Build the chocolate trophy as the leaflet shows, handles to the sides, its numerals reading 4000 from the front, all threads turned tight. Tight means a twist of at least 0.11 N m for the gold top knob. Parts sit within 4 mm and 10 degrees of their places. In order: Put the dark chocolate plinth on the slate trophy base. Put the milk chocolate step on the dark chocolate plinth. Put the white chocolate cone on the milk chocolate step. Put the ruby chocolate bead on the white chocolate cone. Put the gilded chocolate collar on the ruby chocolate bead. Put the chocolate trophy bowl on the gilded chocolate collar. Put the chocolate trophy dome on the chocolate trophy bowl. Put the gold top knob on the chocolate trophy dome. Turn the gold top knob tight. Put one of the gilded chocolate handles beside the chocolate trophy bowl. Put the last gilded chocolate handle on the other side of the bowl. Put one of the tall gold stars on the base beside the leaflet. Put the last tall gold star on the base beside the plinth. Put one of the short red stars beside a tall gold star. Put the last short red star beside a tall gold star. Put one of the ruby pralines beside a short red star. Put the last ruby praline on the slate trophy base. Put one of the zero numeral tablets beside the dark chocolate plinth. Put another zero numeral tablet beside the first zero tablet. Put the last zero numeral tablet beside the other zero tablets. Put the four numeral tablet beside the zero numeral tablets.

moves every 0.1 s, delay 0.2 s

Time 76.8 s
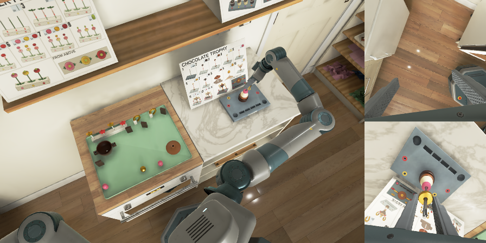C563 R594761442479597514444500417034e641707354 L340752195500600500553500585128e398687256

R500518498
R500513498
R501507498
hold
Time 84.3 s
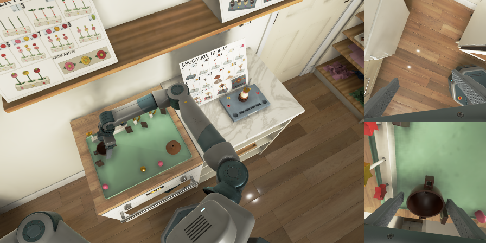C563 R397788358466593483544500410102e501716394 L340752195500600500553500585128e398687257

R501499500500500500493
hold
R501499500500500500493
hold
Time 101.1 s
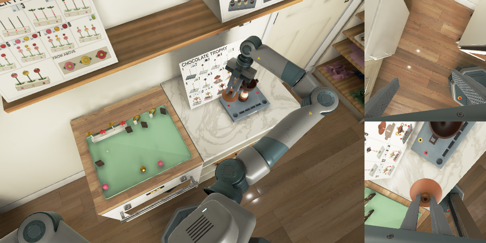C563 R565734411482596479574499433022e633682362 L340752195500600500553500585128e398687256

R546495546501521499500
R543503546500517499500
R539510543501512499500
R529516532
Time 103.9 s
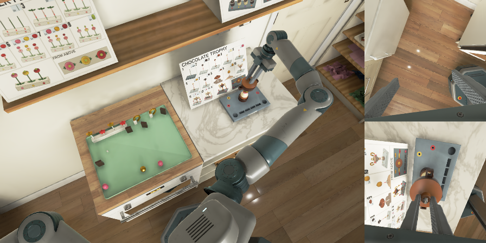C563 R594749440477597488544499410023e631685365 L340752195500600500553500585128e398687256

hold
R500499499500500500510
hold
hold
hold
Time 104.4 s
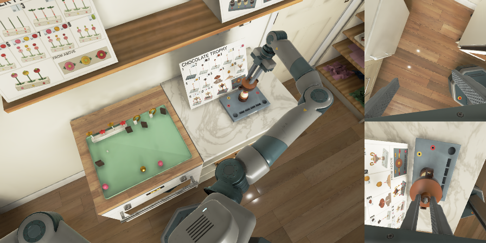C563 R594749440477597488544499410025e631685365 L340752195500600500553500585128e398687256

R501498498
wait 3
R500489498
R497480497e498499502
R483479489e500499500
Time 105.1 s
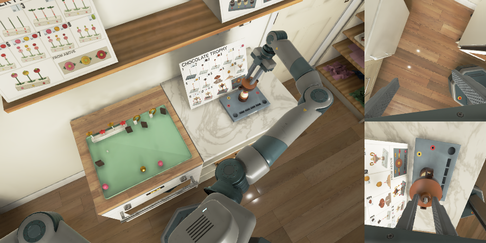C563 R594749440477597488544499410032e631685365 L340752195500600500553500585128e398687256

R466487480501499500500
R453497473501497500500
R447505469502494500516
R444510468502491500500
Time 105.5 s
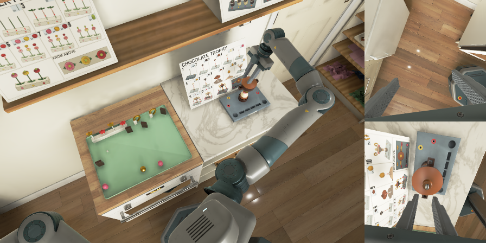C563 R586744436478597489544500410032e631685365 L340752195500600500553500585128e398687256

R443512468503488500500
R443513468504487500500
R443514468504486500500e490508514
R443515467504486500500e487512518
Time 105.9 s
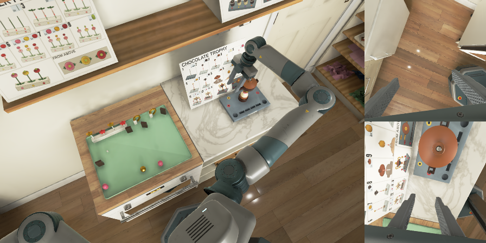C563 R567747426480597490554502416048e631684364 L340752195500600500553500585128e398687256

R443515468504486499500
R444515468504486499500
R444515468503486499500
R444515468503485500500
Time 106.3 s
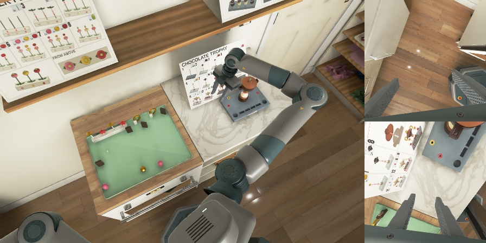C563 R546753416483598492568505427048e627687370 L340752195500600500553500585128e398687256

R444515468503485499500
R445515468503486499500
R445515468503486499500
R446515467503486499500
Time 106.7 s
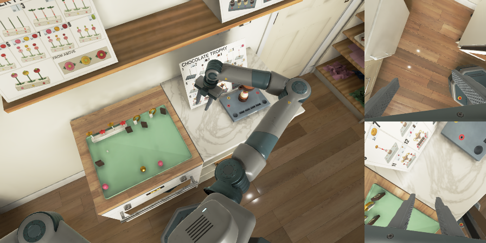C563 R526759405487599493580506440048e618692380 L340752195500600500553500585128e398687256

R446515465503486499500
R447515463503486499500
R447514462503485499500
R449514461503485498500e432533524
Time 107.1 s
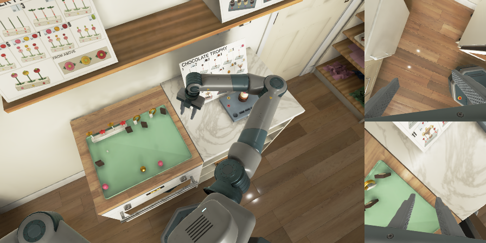C563 R507764394490599494589507455048e601703393 L340752195500600500553500585128e398687256

R450515460503486498500e428532519
R451515458503486498500
R453515456502486498500
R455515454502485498500
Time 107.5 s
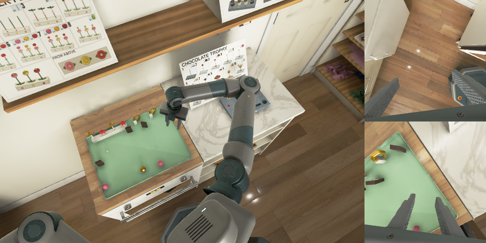C563 R488770381493600497596506472048e578715402 L340752195500600500553500585128e398687256

R458514452502486498500
R461514449502486498500
R463514447502486498500e428514492
R464514446502486498500e429507489
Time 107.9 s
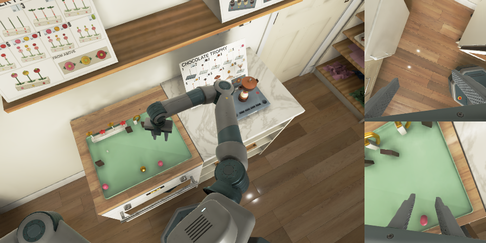C563 R472776365497600498599503489048e551725404 L340752195500600500553500585128e398686257

R465514446501488498500e430503485
R467513447501491499500e434498483
R470512451500494500500e443499482
R475510459
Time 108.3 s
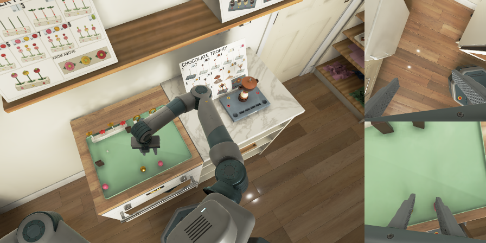C563 R459781347500600500600500505048e526729401 L340752195500600500553500585128e398686257

R482508469500498500500
R490504481
hold
hold
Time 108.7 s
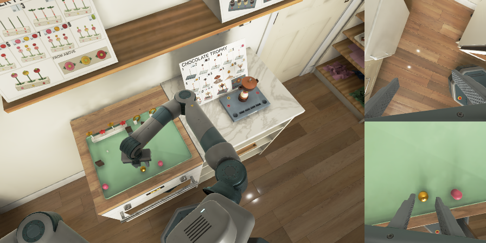C563 R450785333501600500600499509048e508730395 L340752195500600500553500585128e398686257

hold
hold
hold
hold
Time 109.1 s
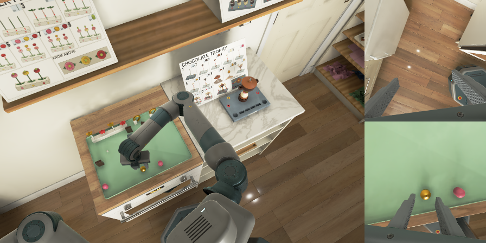C563 R449785332500600500600500510048e505730394 L340752195500600500553500585128e398686257

R501500500
hold
hold
R501499500
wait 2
R501507500
R501515500
R502522500
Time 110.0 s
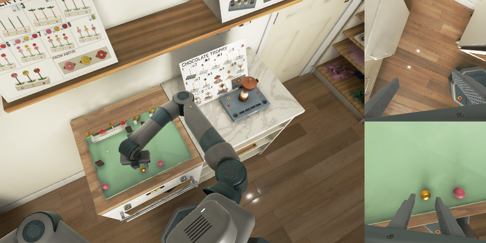C563 R449785332500600500600500510048e506730394 L340752195500600500553500585128e398686256

R501524500
R501522499
R501519499
R501511499
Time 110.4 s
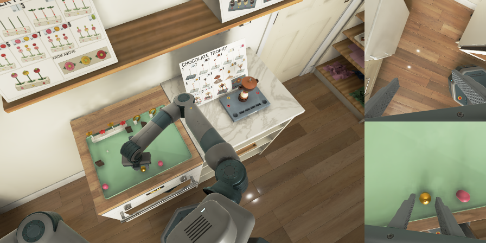C563 R449793333500600500600499510048e507734393 L340752195500600500553500585128e398686256

hold
hold
R501499500500501501493
hold
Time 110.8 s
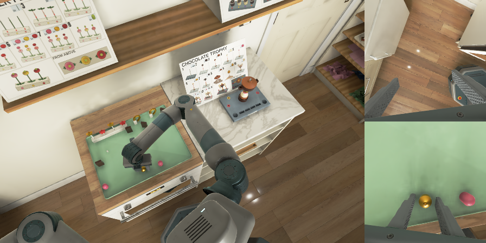C563 R449797333500600500600500510048e508737393 L340752195500600500553500585128e398686256

hold
R501499499500500500493
hold
R501499499500500500493
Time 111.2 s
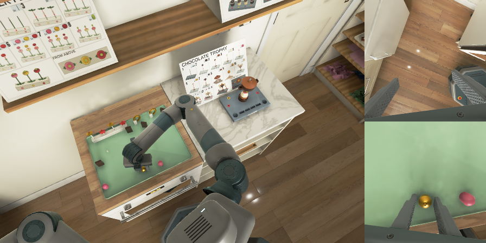C563 R449797333500600500600500509034e509737393 L340752195500600500553500585128e398686256

hold
R501499500500500500493
hold
R501499500500500500493
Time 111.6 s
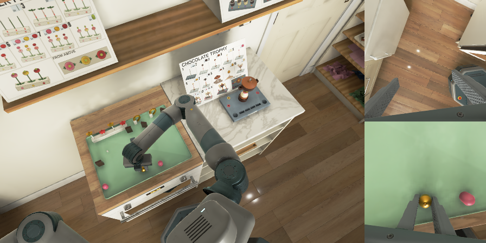C563 R449797333500600500600500509029e508737393 L340752195500600500553500585128e398686256

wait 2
R500492499
R501484500
R504477504
R509475511
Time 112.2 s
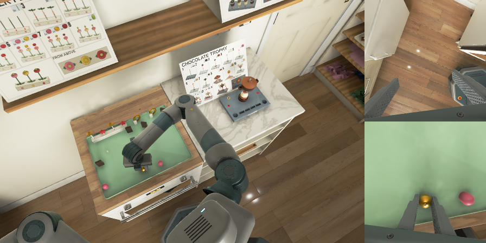C563 R449796333500600500600500509029e508737393 L340752195500600500553500585128e398686256

R517474522
R524475534
R531476543
R535477549500499499500
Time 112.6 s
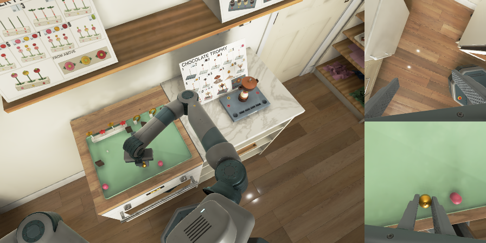C563 R453787338500600500600500509029e511732396 L340752195500600500553500585128e398686256

R537479551
R538480552500498499500
R539481551
R541481550
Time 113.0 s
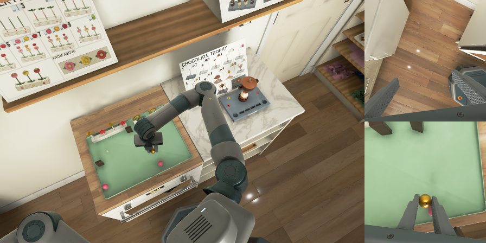C563 R465780355500600500600500510029e531724403 L340752195500600500553500585128e398686256

R543481547500499500500
R545480545
R547480543501499500500
R549480541
